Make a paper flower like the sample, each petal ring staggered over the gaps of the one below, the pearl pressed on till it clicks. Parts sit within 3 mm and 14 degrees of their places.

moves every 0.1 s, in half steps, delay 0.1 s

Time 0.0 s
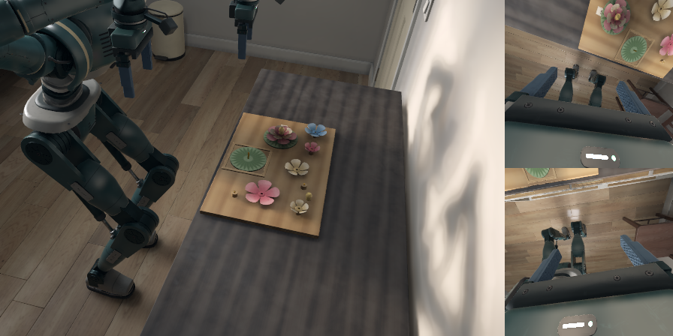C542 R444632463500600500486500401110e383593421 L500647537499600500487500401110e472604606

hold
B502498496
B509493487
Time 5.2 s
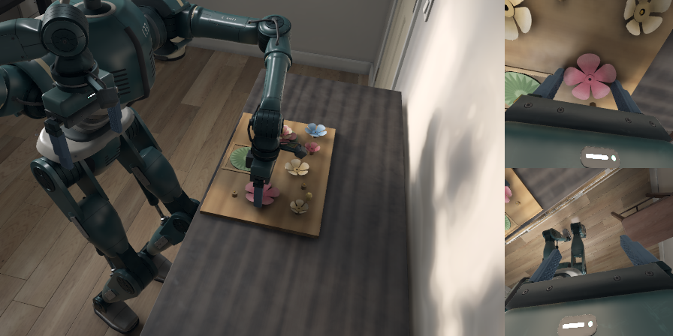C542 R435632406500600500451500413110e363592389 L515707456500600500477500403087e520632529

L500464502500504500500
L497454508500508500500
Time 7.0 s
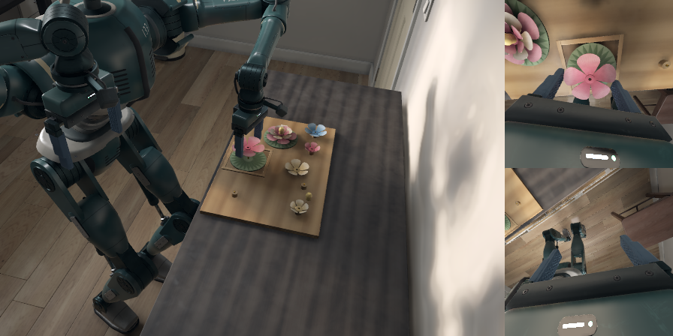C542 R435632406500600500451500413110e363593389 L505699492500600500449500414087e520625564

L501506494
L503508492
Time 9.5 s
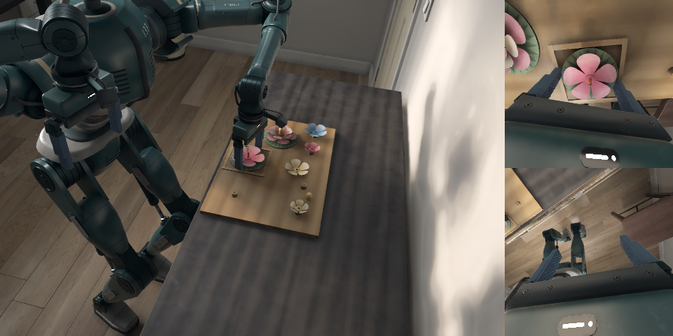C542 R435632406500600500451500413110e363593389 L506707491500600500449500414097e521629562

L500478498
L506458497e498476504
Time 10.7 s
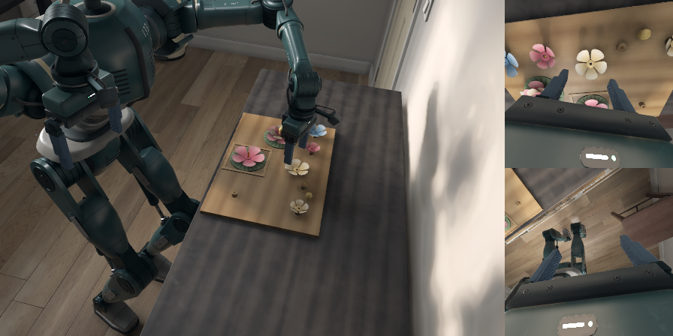C542 R435632405500600500451500413110e363593389 L538697482500600500447500415073e522626555

hold
hold
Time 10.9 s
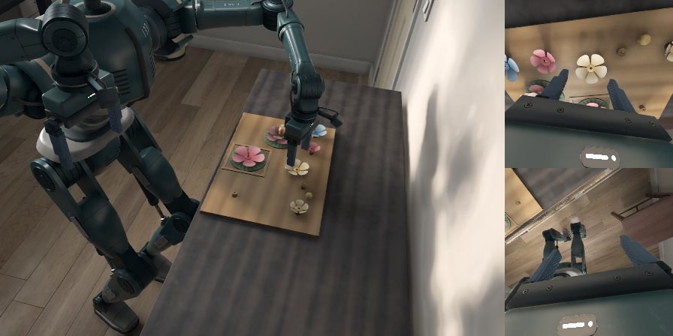C542 R435632406500600500451499413110e363593389 L539697482500600500447500415073e522626554

hold
hold
L501512496
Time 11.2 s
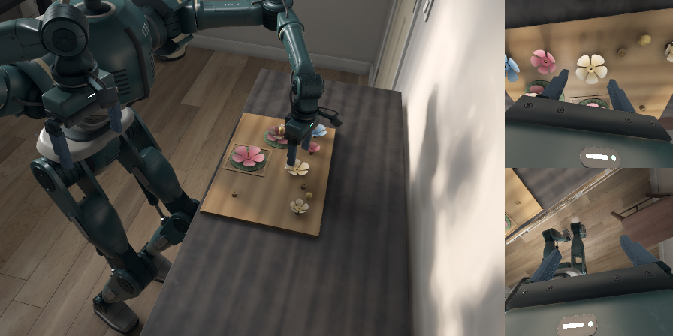C542 R435632406500600500451500413110e363593389 L539697482500600500447500415073e522626554

L501526494
L501536492
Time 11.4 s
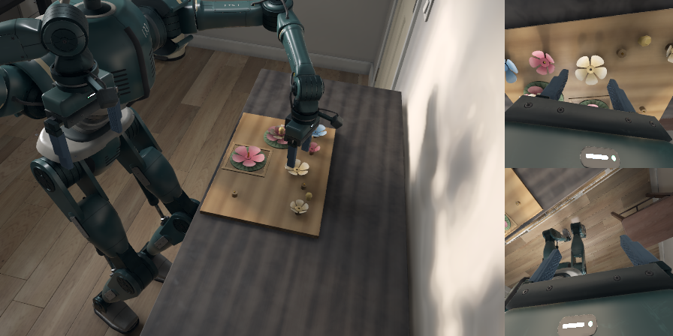C542 R435632406500600500451500413110e363593389 L539699481500600500447500415073e522627554

L501538492500498500500
L501534494
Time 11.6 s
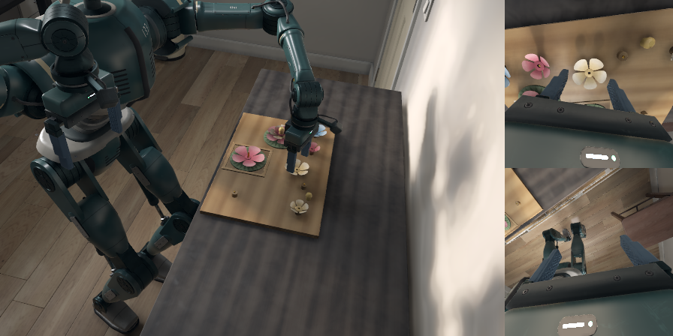C542 R435632406500600500451500413110e363593389 L539703481500600500448500415073e522629552

L500520498500500500490
L500508500
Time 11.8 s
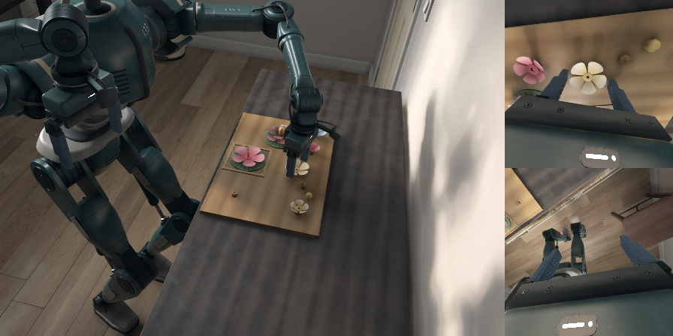C542 R435632406500600500451500413110e363593389 L539707480500600500448500415073e522631551

hold
L500498500
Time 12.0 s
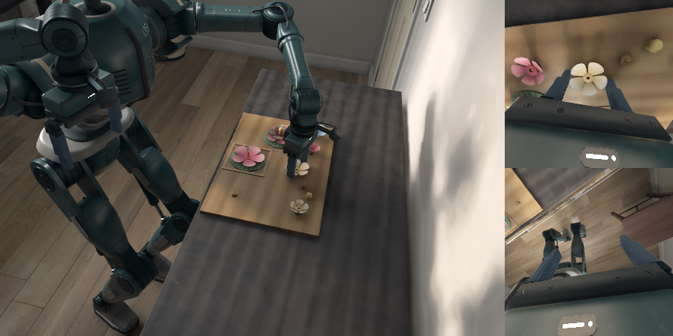C542 R435632406500600500451500413110e363593389 L539707480500600500448500415065e522631551

hold
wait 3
L500490500
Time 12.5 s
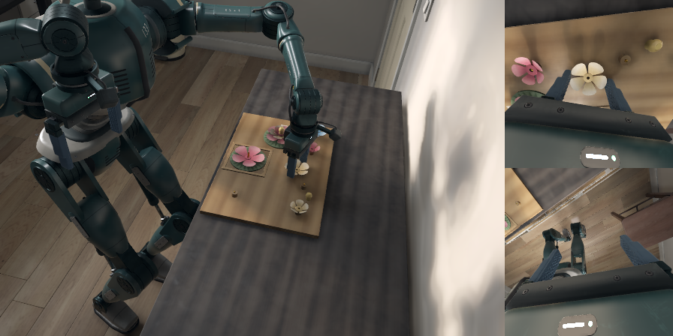C542 R435632406500600500451500413110e363593389 L539707480500600500448500415063e522631551

L500476502
L492458503
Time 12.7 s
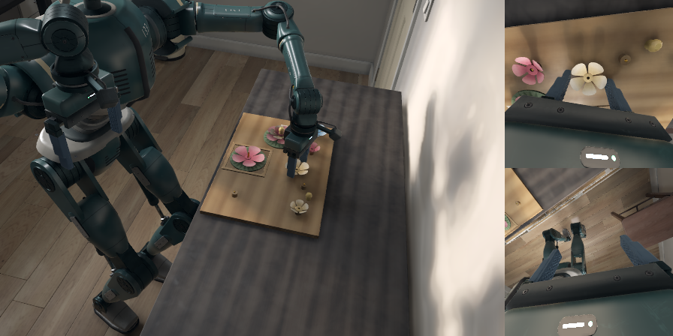C542 R435632406500600500451500413110e363593389 L539706480500600500448500415063e522631551

L479448505
L446462515
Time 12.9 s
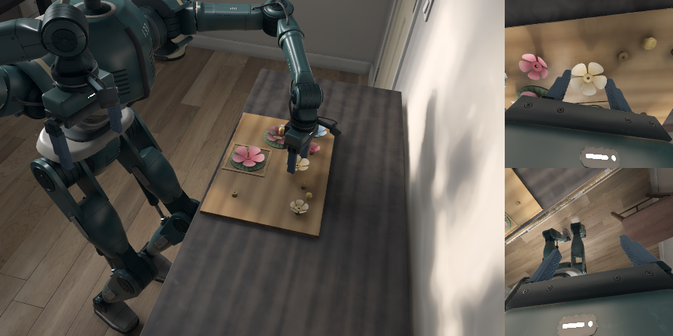C542 R435632406500600500451500413110e363593389 L538702480500600500448500415063e522629552

L414484525e495480536
L399498531e495486536
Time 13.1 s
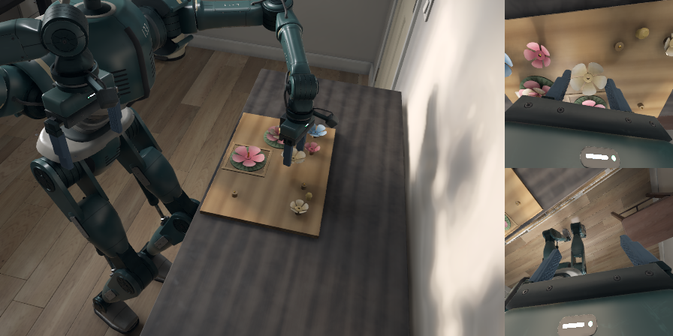C542 R435632405500600500451500413110e363593389 L533697482500600500448500415063e522626555

L399502529e496492530
L410504525500498502500e497494522
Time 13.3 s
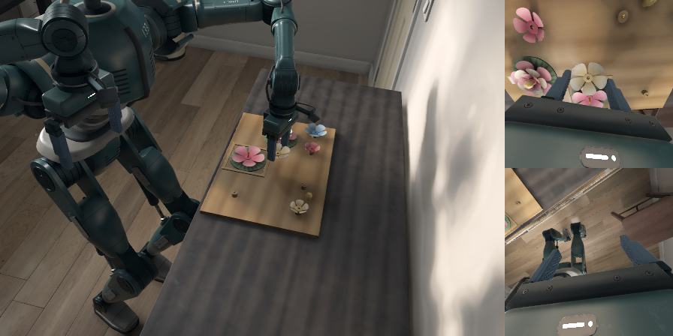C542 R435632406500600500451500413110e363592389 L522696485501600500448500415063e521625559

L429504521e497494510
L454510514e499500506
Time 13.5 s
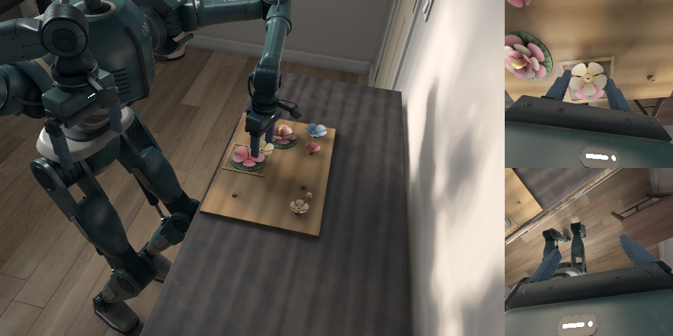C542 R435632406500600500451500413110e363592389 L512697488501600500448500414063e521624561

L477512507
L492510503
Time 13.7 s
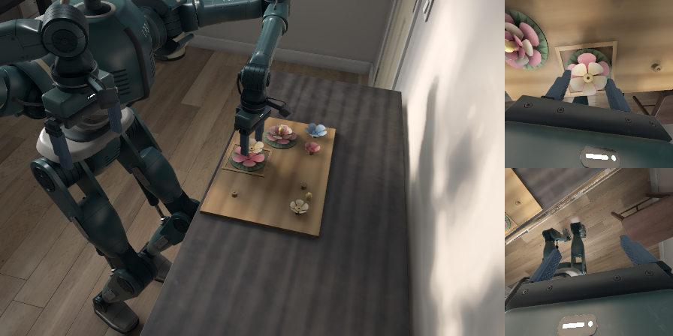C542 R435632406500600500451500413110e363593389 L507698490500600500449500414063e521624562

hold
hold
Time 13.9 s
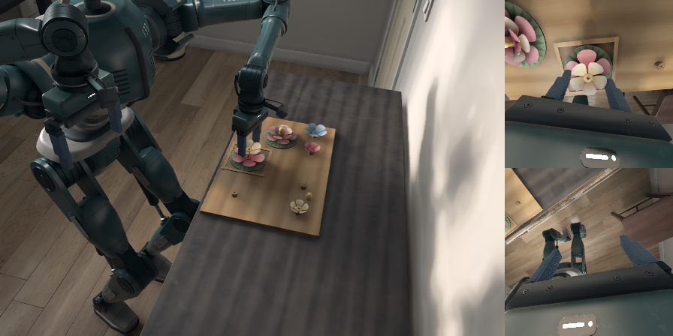C542 R435632406500600500451500413110e363593389 L505699490500600500449500414063e521624562

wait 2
L498502500
L498504500
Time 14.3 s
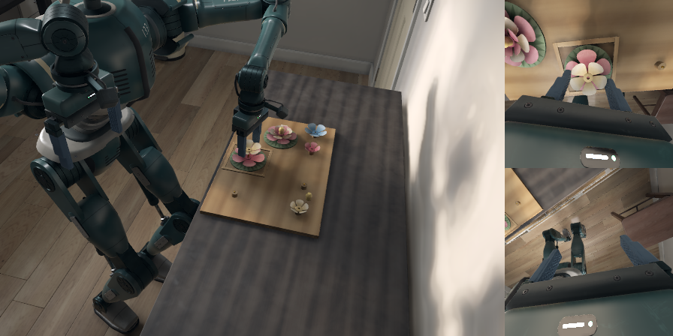C542 R435632406500600500451500413110e363593389 L505699490500600500449500414063e521624562

L500506500500502500500
L500508500
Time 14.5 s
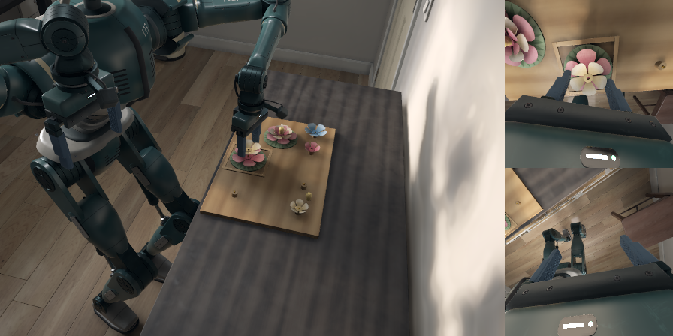C542 R435632406500600500451500413110e363593389 L505699490500600500449500414063e521625562

L500510500
L500510500
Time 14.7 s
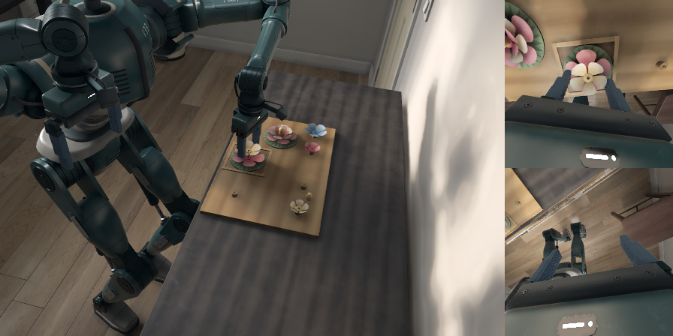C542 R435632406500600500451500413110e363593389 L505700490500600500448500415063e521625562

L500510500
L500508500
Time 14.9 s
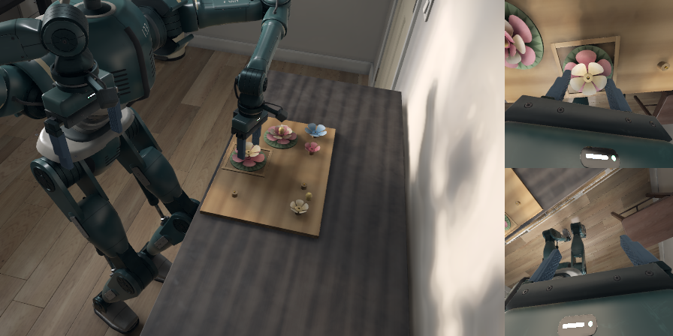C542 R435632406500600500451500413110e363593389 L505701490500600500448500415063e521626561

L500508500
L500508500
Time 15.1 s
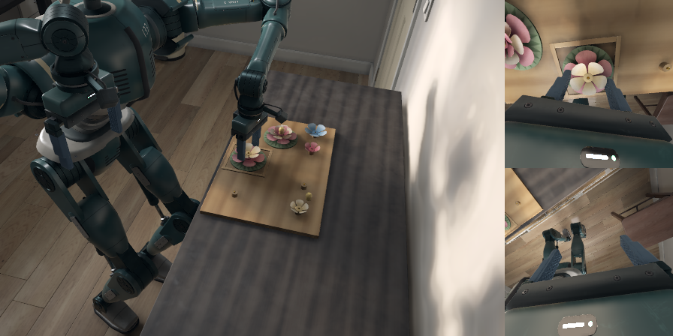C542 R435632406500600500451500413110e363593389 L505702490500600500448500415063e521626561

L500510500
L500510500
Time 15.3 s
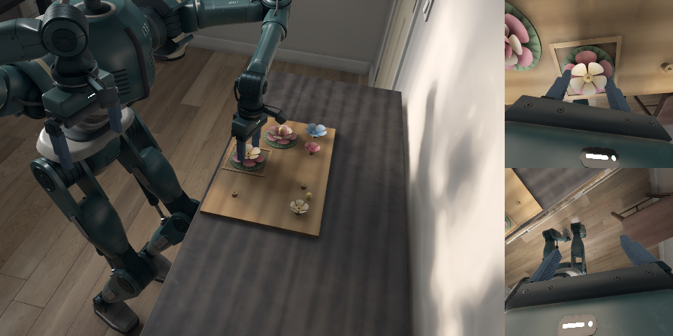C542 R435632406500600500451500413110e363593389 L505703490500600500448500415063e521627561

L500506500
L500502500
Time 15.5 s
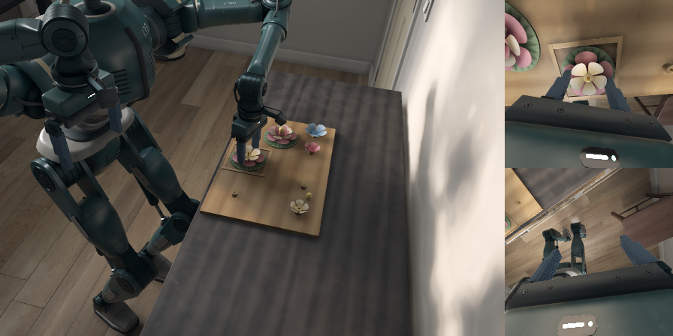C542 R435632406500600500451500413110e363593389 L505704490500600500448500415063e521627561

hold
hold
L500500500500500500510
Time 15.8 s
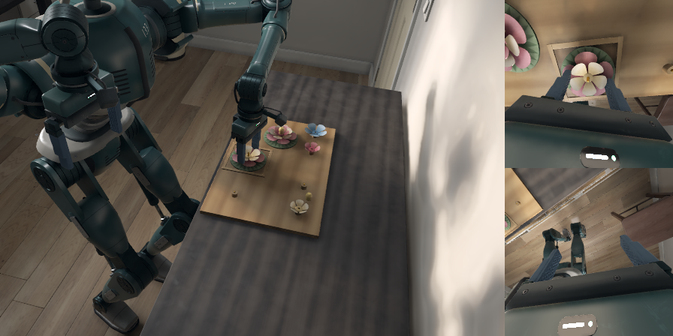C542 R435632406500600500451500413110e363593389 L505705490500600500448500415063e521627561

hold
hold
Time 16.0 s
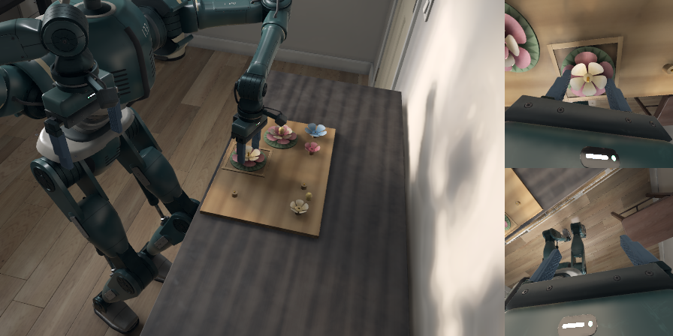C542 R435632406500600500451500413110e363593389 L505705490500600500448500415063e521627561

hold
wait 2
L500490500
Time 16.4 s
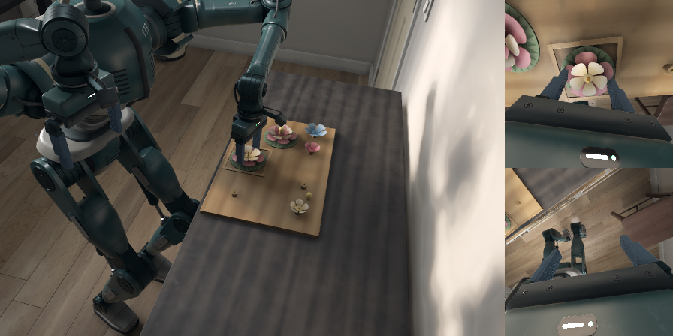C542 R435632406500600500451500413110e363593389 L505705490500600500448500415073e521627561

L502478500
L512464504500498500500
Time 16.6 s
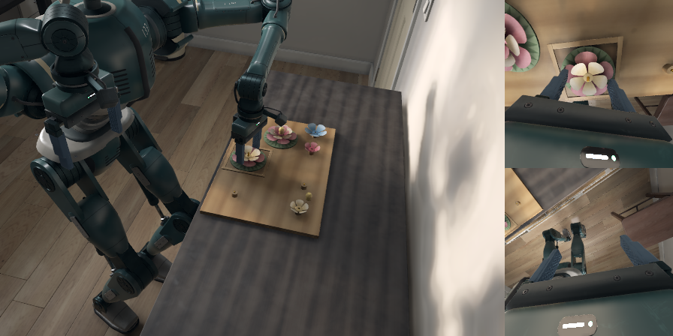C542 R435632406500600500451500413110e363593389 L505704490500600500448500415073e521627561

L529456508500496500479
L560466516500494500500
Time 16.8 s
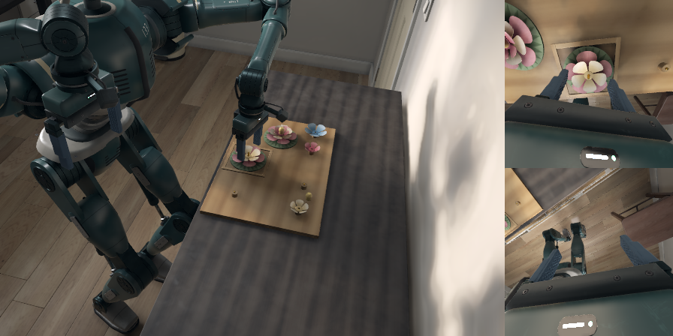C542 R435632405500600500451500413110e363593389 L506700491500600500448500414073e521625562

L588484523500492500500
L599498527500492500500
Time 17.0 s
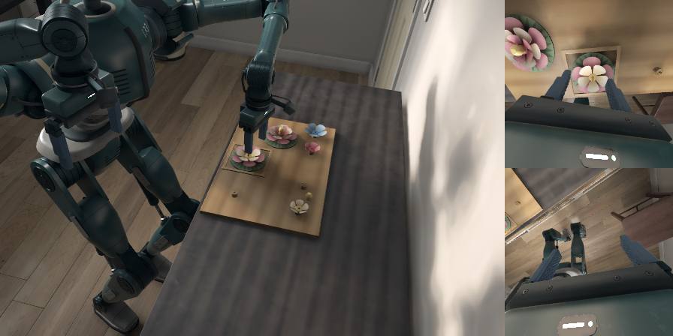C542 R435632406500600500451500413110e363593389 L510696492500600500450500414065e520624566

L601502527500492500500
L601502527502492500500e496498512
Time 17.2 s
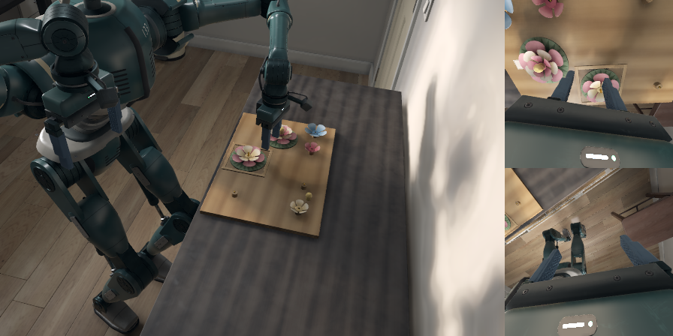C542 R435632406500600500451500413110e363593389 L523695495500600499453499412052e519625569

L597502527502492498500
L586502523500494498500
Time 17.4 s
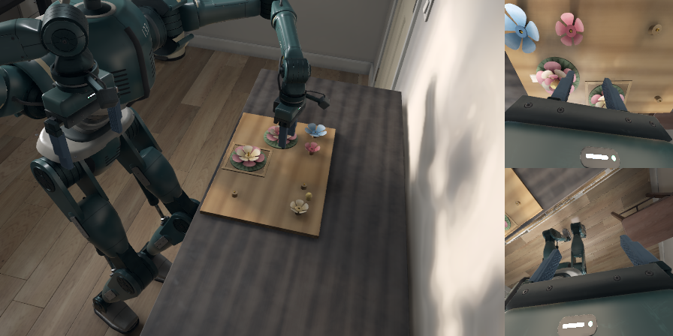C542 R435632406500600500451500413110e363593389 L534696498499600500456499410052e519625570

L570506519500496500500
L545508512500496498500
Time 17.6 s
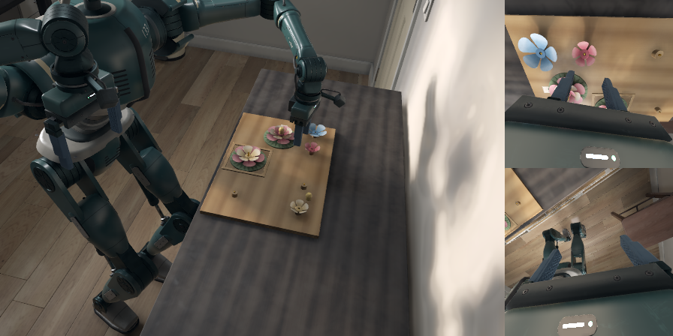C542 R435632405500600500451500413110e363593389 L544696501499600500458500409052e519626570

L524508505
L510506503
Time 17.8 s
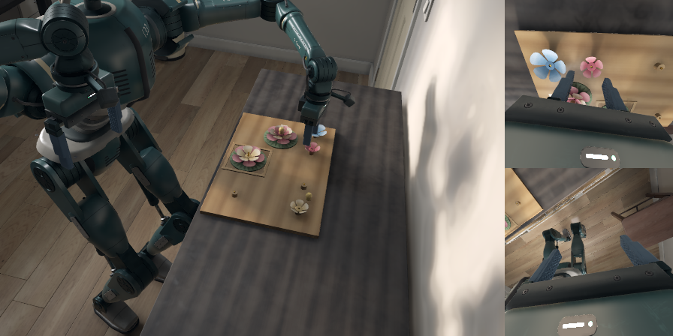C542 R435632406500600500451500413110e363593389 L550697502499600500459500409052e519626570

hold
hold
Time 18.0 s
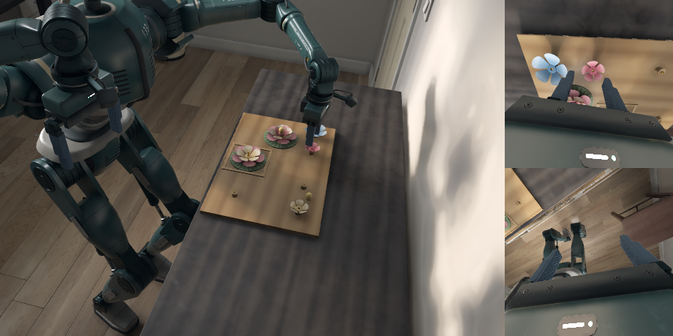C542 R435632406500600500451500413110e363593389 L551698502500600500460500409052e519627569

hold
hold
L501506494
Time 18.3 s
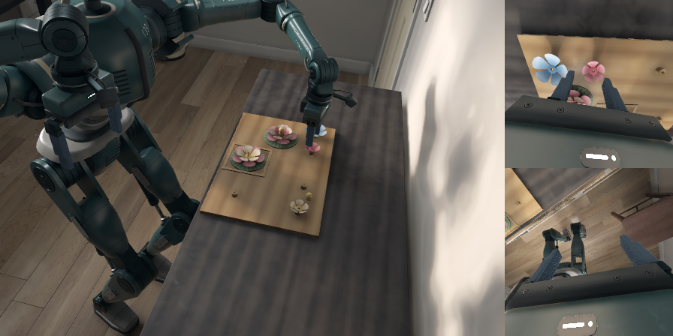C542 R435632406500600500451500413110e363593389 L551698502500600500460500409052e519627569

L502516488
L502524488
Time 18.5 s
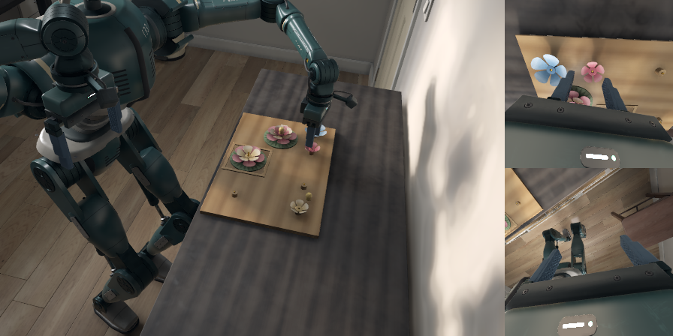C542 R435632406500600500451499413110e363593389 L551699502500600500460500409052e520627569

L503526492
L501522496
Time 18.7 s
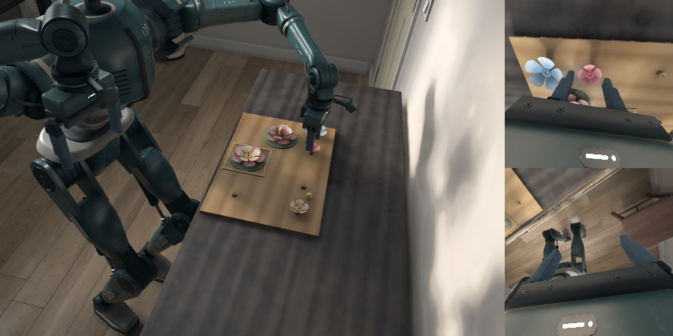C542 R435632405500600500451500413110e363593389 L551701500500600500460500409052e520628567

L500514498500500500490
hold
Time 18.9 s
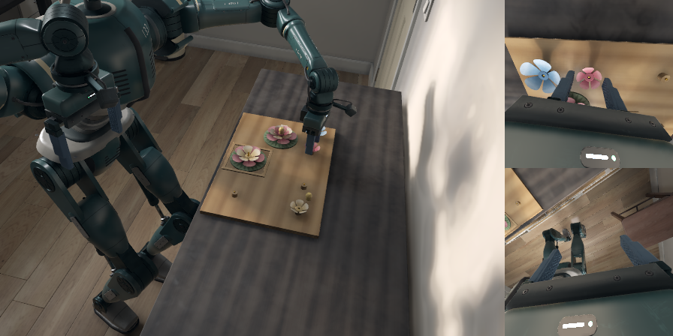C542 R435632406500600500451499413110e363593389 L551703500500600500460500409052e520629566

L500500500
L500498500
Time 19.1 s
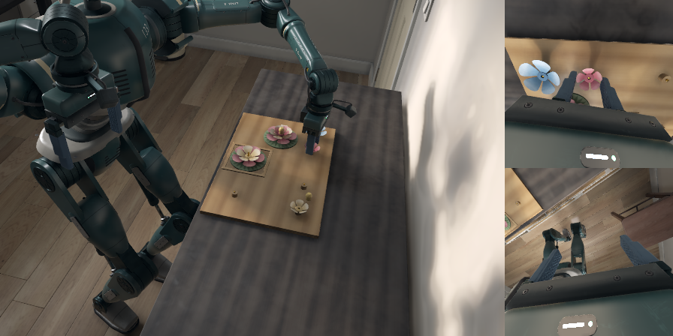C542 R435632406500600500451500413110e363593389 L551704500500600500460500409044e520630566

hold
L500498500
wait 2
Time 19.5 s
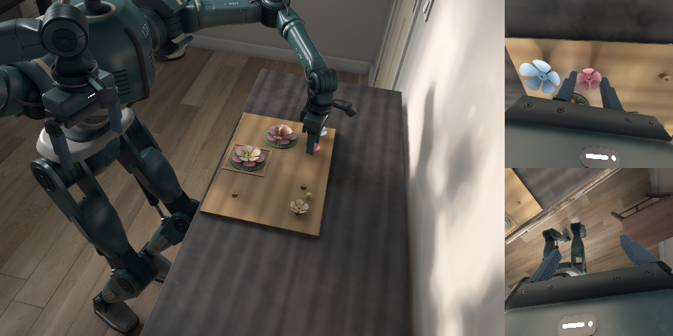C542 R435632406500600500451500413110e363593389 L551704500500600500460500409043e520629566

hold
L500490500
L498480500
